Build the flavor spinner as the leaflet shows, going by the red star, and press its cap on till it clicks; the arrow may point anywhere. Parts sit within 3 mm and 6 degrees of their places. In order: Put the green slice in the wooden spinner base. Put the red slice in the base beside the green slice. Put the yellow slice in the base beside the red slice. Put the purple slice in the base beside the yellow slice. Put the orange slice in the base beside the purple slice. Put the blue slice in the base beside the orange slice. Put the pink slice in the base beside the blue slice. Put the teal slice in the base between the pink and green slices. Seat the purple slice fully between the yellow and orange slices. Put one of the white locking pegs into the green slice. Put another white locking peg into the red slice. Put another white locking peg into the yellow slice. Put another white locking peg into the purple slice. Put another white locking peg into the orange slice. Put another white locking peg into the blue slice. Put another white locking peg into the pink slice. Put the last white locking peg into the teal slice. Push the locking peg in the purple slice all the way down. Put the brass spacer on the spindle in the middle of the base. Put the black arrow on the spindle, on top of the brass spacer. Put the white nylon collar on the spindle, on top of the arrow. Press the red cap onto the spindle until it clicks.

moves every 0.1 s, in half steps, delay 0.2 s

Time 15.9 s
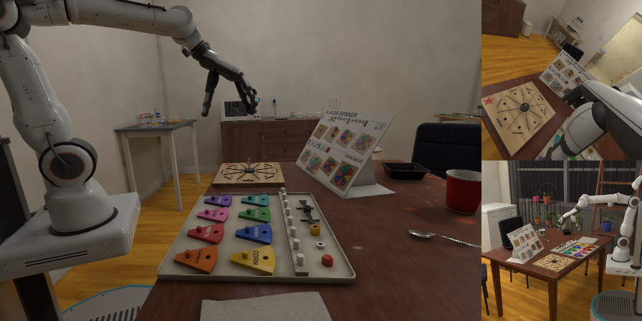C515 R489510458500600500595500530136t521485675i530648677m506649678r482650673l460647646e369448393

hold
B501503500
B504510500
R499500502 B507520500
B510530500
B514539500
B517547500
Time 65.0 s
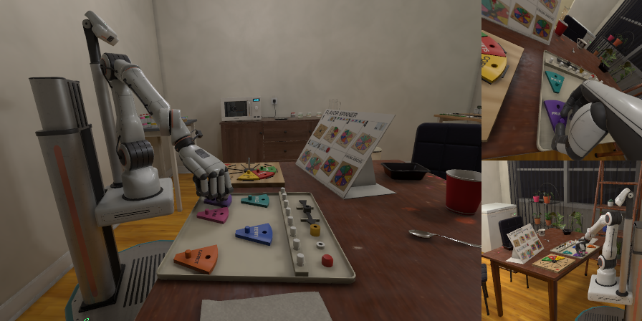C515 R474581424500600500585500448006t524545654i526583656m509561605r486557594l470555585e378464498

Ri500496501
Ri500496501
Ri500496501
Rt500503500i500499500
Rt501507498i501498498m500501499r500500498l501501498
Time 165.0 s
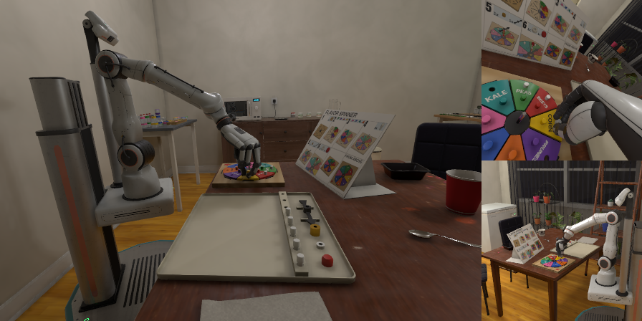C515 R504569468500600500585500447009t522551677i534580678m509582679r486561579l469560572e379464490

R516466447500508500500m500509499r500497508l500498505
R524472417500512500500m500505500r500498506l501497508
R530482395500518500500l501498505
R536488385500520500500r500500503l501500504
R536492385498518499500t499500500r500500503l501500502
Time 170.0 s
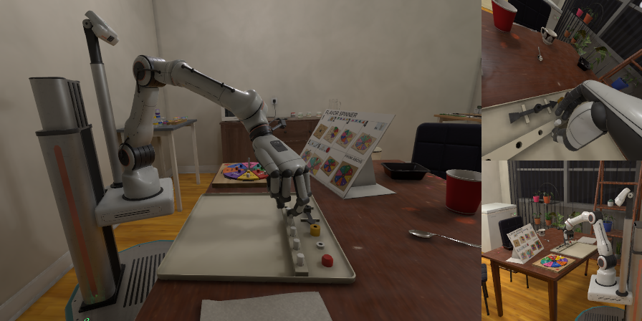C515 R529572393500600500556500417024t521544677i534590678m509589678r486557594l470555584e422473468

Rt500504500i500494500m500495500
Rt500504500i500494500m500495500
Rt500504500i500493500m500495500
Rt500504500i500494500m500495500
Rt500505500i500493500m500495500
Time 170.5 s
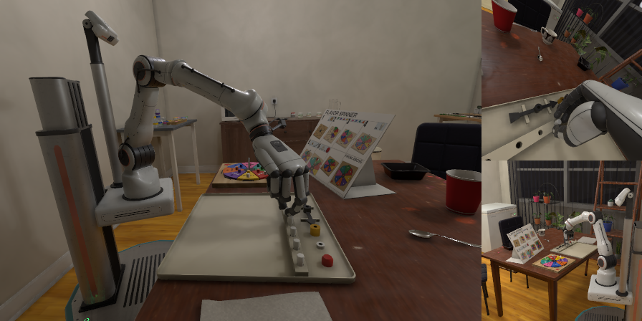C515 R529572393500600500556500417008t521551677i534581679m509581678r486557594l470555584e422473468

Rt500500499i500498499m500498500
Rt500504498i499497498m500498498r500500499
Rt501508497i499497498m500497498r500501497l500501497
R497496501t501512497i498495499m500496498r500500496l501500496
R497486501t501510497r500500496l501501496
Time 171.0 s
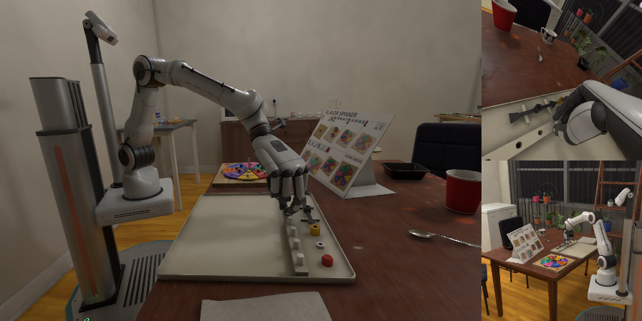C515 R529572393500600500556500417004t521552676i534577678m509579678r486557593l470555584e422473468

R499474502i499495498m499495498r500500496l501501496
R496462507r500500496
R491456516i499495498r500501496l500501497
R479454541500502500500r500501496l500501497
R466462568500506500500
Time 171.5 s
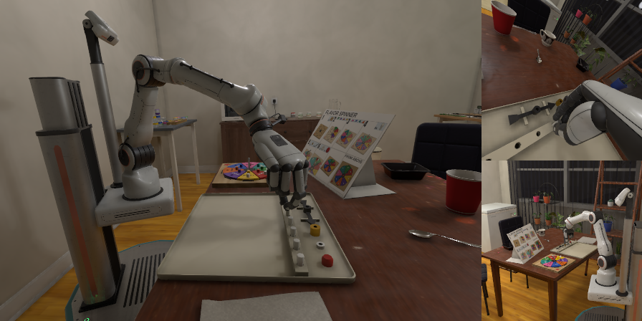C515 R529566394501600500556500417002t521554676i534576678m509579678r486557587l470557578e420472470

R456472590500508500500t501508498r499501496l500501497
R449482602501508503500
R445488609501508503500r499501497l500501497
R445492609501508503500
R445496609502508501500r500502498
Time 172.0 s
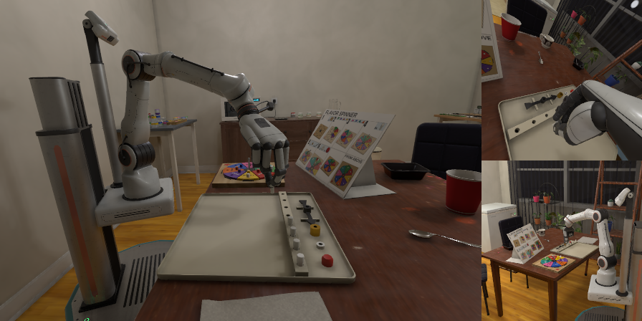C515 R517557418501600499550499413002t521554676i534576678m508579678r486559581l469559573e403465483

R447498610503508502500
R447502610502508504500
R448504608502508504500
R448506608502508504500
R449508605505508503500
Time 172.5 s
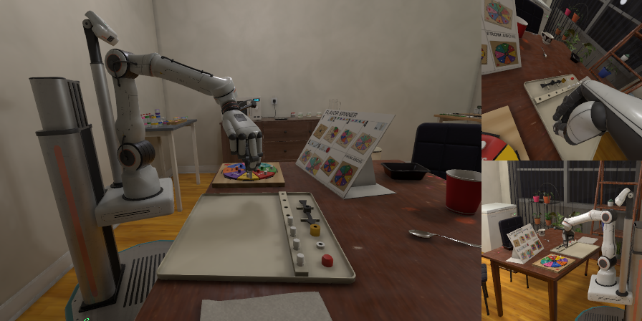C515 R503557446502600498543498410002t521554676i534576678m508579678r486560579l469559572e384463489

R453512595505506503500
R459514585504506505500
R469514567502504504500
R476516551503504502500
R485516531
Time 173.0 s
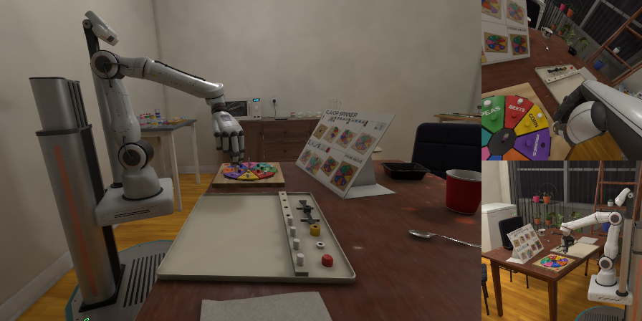C515 R490560473501600498537498407002t521554676i534576678m508579678r486560579l469559572e375464487

R492516514
R497510505
hold
hold
R500498500502500501500
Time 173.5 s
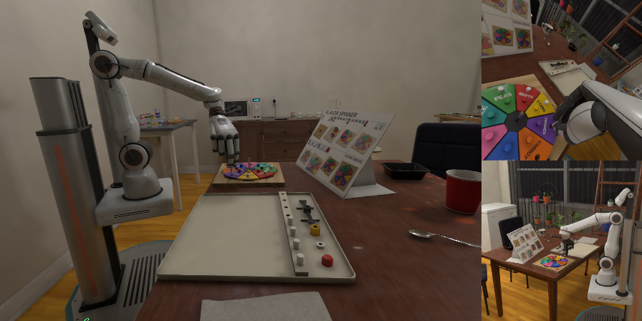C515 R488563477501600500536499407002t521554676i534576678m508579678r486560579l469559572e375464486

hold
R500500500
hold
hold
hold
Rt500508497m500495497r499501500
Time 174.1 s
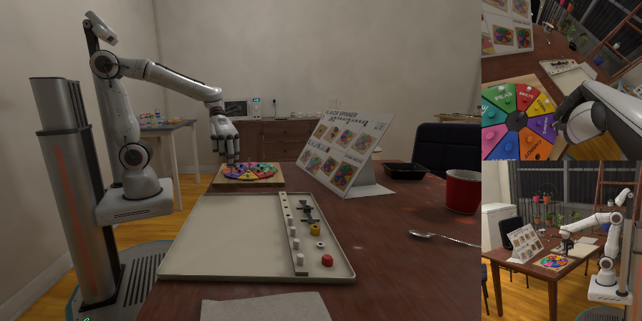C515 R488563477500600500536500407002t521554676i534576678m508579678r486560579l469559572e375464487

hold
R501500498
hold
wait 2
R501508498
R504514498
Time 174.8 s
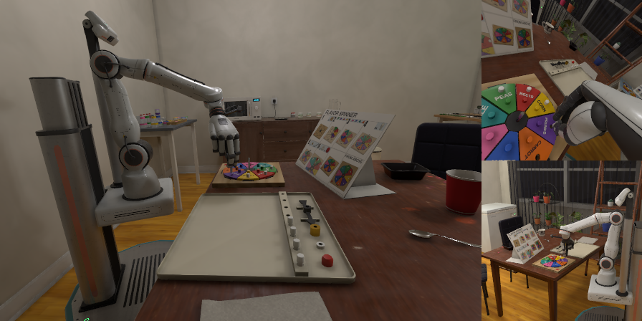C515 R488563477500600500536500407002t521554676i534576678m509578677r485561580l469559572e375464487

R503516499
R500516500
R500516500
R500514500
R500508500
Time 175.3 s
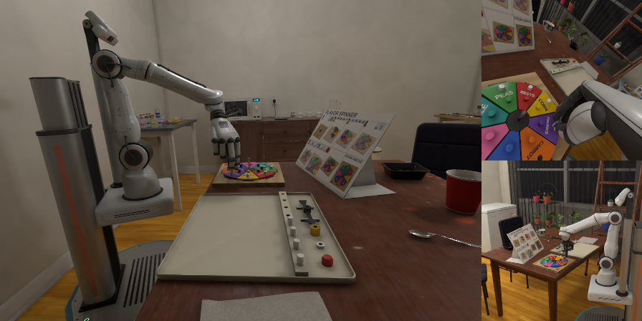C515 R488567477500600500536500407002t521554676i534576678m509578677r485561580l469559572e378464487

R498504499
R498500499
hold
hold
hold
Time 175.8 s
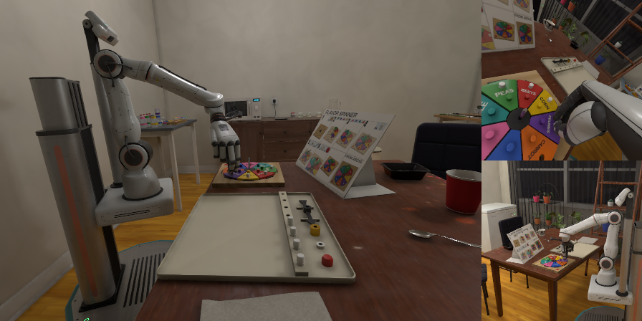C515 R488569477500600500536500407002t521554676i534576678m509578677r485561580l469559572e378464487

R501504498
R502510497
R502514497
R501510498
R500506500
R500502500498500499500
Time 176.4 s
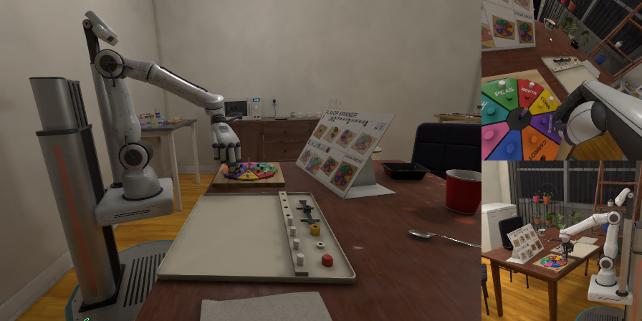C515 R488571476500600501536501407002t521554676i534575678m509578677r485561580l469559572e379464487

hold
hold
R499498497t500506499i499497499m500496499
Rt500502500i500499500m500499500
R500498500t500499500i500501500m500501500
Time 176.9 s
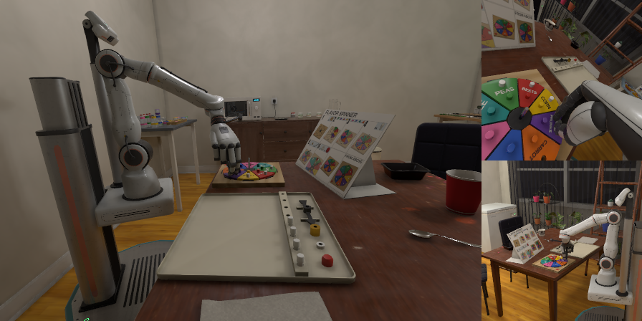C515 R488571476500600500536500407002t521553676i534575678m509579678r485561580l469559572e379464487

R500496500i500502500
R500488500t500498499m500502499
R500478496t500498500i500503500m500502500
R509470475t500494500i500509500m500506500r500499502l500499502
R520466449502498501500t501490501i500515500m500511500r501496505
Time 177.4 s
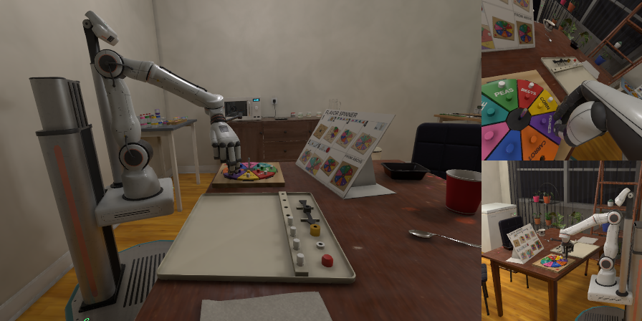C515 R489568476501600500536500407008t520550676i534578678m509581677r485561580l469559572e378464487

R529472420502496501500t501491500i500511500m500509500r500497509l501497507
R539480400498494499500t501494500r500500506l501498504
R542488390498494499500t500499500r500500504l502497505
R542492390498496499500r500500503l501498504
R544494387497496498500t500502500
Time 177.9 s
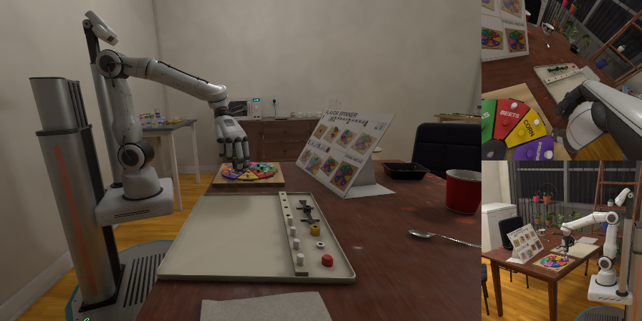C515 R497562454500600502540502408029t521540676i534591678m509591678r486558588l469556579e382464489

R544494387497494498500r500500503l500500503
R541496388497494498500r500500503
R541498388497496498500r500500503l500501502
R543500389497496498500
R544502391497494498500
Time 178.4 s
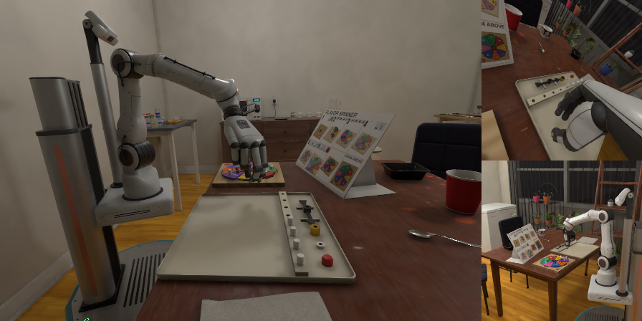C515 R511561420499600502545502411028t521542676i534591678m509591678r486557593l469555584e399464485

R543504389495494497500l501500501
R541506392498496496500
R538506402498496496500
R533506418
R527508433497498498500
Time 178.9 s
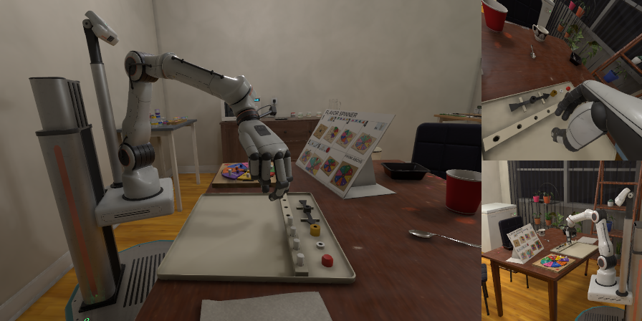C515 R522563391499600502549502413028t521542676i534591678m509591678r486557594l470555585e416470471

R520510449497496498500
R514510467
R507508483
R503504495
R500500500
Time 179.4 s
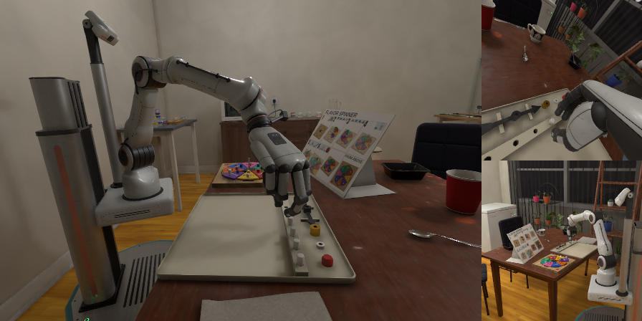C515 R526565381499600501551501414028t521542676i534591678m509591678r486557594l470555585e423475464

hold
hold
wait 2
R498496503
hold
hold
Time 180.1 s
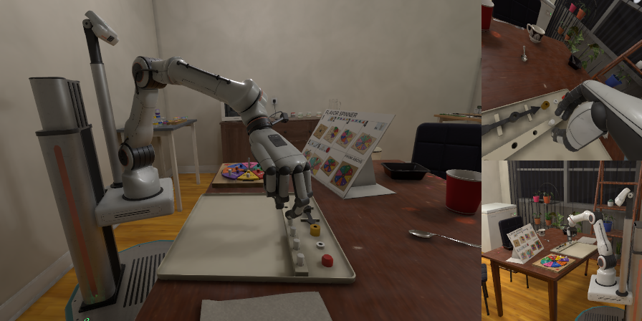C515 R526566380500600500551500414028t521542676i534591678m509591678r486557594l470555585e423475464

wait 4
R504504505
R510512506
R511520504
R505522503
R501520503
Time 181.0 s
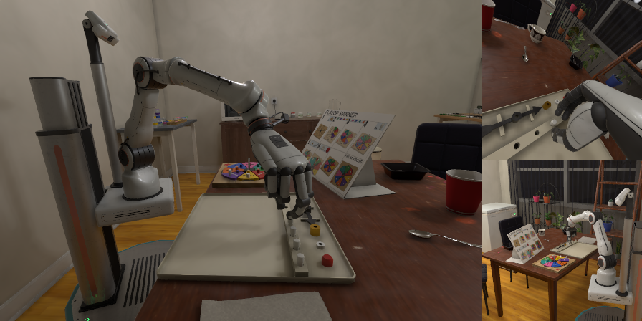C515 R528567381500600500551500414028t521542676i534591678m509591678r486557594l470555585e425476463

R499512502
R499504502
hold
hold
Rt500504500i500495500m500496500
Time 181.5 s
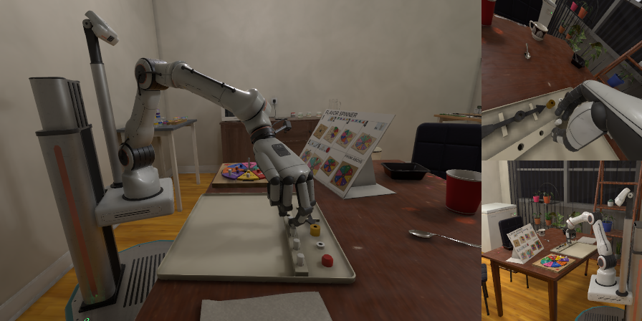C515 R528572382500600500551500414028t521542676i534591678m509591678r486557594l470555585e426476463

hold
Ri500495500m500496500
Rt500503500i500495500m500496500
Rt500503500i500495500m500496500
Rt500503500i500495500m500496500
Rt500503500i500494500m500496500
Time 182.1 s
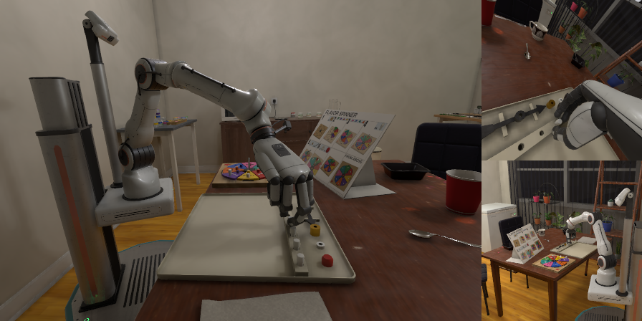C515 R528572382500600500551500414017t522547676i534584678m509586678r486557594l470555585e426476463

Rt500503500i500494500m500496500
Rt500503500i500494499m500496500
Rt500503500i500495499m500495500
Rt499504501m500501500
Rt499499500i499499500m500499499
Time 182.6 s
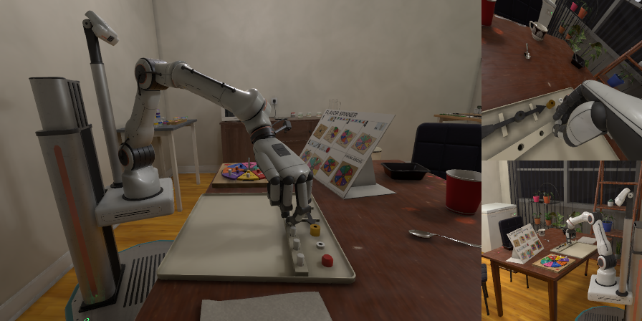C515 R529571382500600500551500414005t522551676i534576678m509580678r486557594l470555585e426476463

Rt500503499i499499500m500498499r500500499l500501499
Rt501506497i498497499m500495498r500500496l500501497
R497492501l501500496
R497480501i499496498m500495498r500500496l501501496
R498466503r500500496l501501496
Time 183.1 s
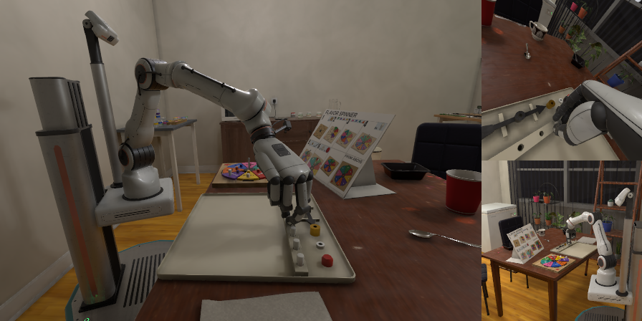C515 R528572382500600500551500414003t521553676i533575678m509580678r486557592l470556583e425476463

R495456509t500506499m500496499r500500496
R488456530r500501496l500501497
R475460560i499497500r500501496l500501497
R464466588500502500500
R456474602t500507498i499497499r500501496l500501497
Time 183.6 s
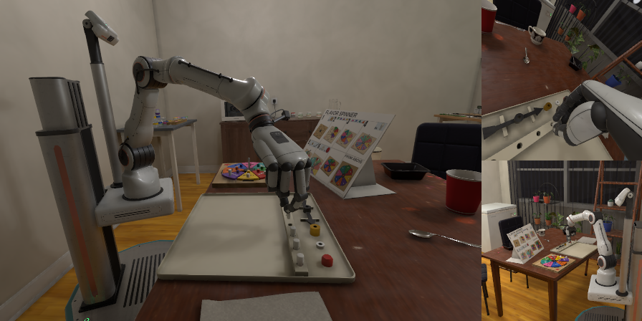C515 R527562386500600500551500414003t521552676i534574678m509579678r486558586l470557577e420472468

R454484609502502501500t500508498i499496498m500495498l500501497
R453490614502502501500t500509497r499501497
R453492614501502503500r499502498l500501499
R452496613502502504500m499494497
R453498614503502502500r500502499
